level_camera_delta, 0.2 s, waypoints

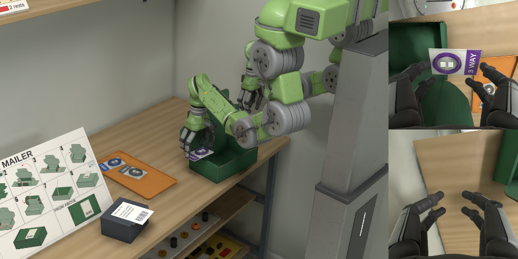R 263 954 1996, 0 100 0, -69 0 -72, 34, tips 19 -25 147, 18 25 147, -18 24 146, -18 -24 146. L 31 967 1663, -3 100 2, -73 -1 -68, 95, tips 18 58 146, 18 -53 146, -18 -44 147, -18 34 146. Base. Camera 1091, 1 47 88, 100 -3 0

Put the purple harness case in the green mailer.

R500500500500500500501i500500500m500500500r500500500 L537501538502498500485t500493501i500509501m500493500r500508501 B500500500
